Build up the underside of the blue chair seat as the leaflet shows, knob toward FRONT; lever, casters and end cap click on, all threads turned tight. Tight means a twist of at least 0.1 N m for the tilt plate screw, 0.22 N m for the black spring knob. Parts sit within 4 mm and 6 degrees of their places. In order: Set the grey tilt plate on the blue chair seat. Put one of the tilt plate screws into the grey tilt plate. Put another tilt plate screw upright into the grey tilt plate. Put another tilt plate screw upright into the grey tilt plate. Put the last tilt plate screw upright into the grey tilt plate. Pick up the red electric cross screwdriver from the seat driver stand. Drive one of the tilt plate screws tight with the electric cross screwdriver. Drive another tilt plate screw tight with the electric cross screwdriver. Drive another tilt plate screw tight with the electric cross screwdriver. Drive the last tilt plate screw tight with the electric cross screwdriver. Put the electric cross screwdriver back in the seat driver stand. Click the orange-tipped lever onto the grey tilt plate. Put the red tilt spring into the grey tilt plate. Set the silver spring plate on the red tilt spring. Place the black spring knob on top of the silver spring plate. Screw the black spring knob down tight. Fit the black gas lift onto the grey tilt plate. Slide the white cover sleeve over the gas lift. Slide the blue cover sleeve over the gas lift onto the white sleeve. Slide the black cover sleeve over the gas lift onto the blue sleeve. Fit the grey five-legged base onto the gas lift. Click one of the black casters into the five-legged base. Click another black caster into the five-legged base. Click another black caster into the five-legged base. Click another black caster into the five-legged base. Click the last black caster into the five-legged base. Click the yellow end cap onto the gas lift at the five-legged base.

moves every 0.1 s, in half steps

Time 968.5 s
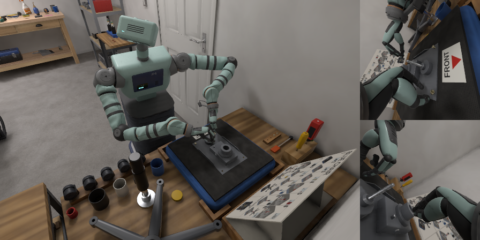C539 R533667415560577476579439500000t511538603i518542605m503542605e417665433 L543680451527596489513507599009t512475604i513446605m505463562e573622540

R480478479492514488500m500500499 L495504503498534484500
R488484493 L495504503498532484500
L493504504497532482500
Rt501500499 L493504504499532482500
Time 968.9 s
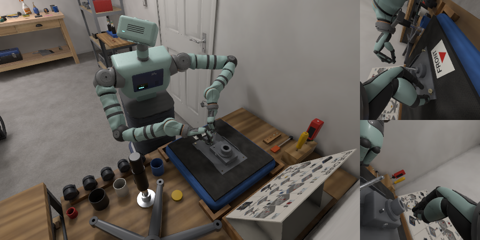C539 R530664409563570467574433497000t511537603i519540605m503542605e416668435 L542682451537590478542505591009t512475604i513446605m505463562e573621541

Ri500501500 L495504503497530482500
L497502503498524486500
L496500501500516492500
L496498501499508496500
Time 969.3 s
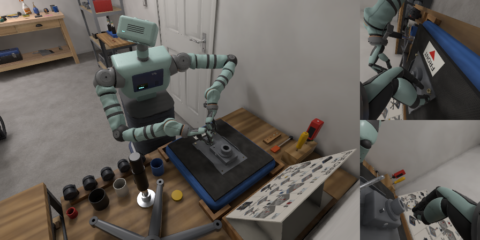C539 R530664409563570467574433497000t511536602i518540605m503542605e416668435 L542683451541586470558501581009t512475604i513446605m505463562e573619542

Ri501501500
Rt500500499
Rm500499500
L498498501
L496502501
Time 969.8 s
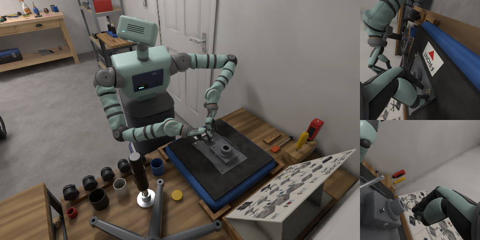C539 R530664409563570467574433497000t511535602i519540605m503541605e416668435 L542683451541586469559501581009t512475604i513446605m505463562e573619542

Rt500501500 L494504502502500499500
L496504501
L499506502
L499504502
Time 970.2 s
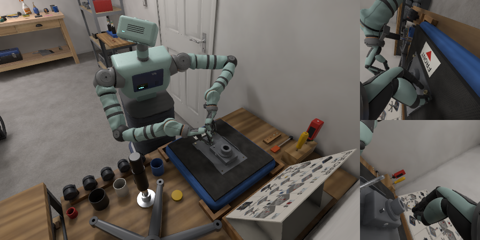C539 R530664409563570467574433497000t511535602i519540605m503541605e416668435 L542685451541586470559500581009t512475604i513446605m505463562e573621542

L498500501
L498498501
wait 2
Lt500497500i500503500
Lt500495500i500505500
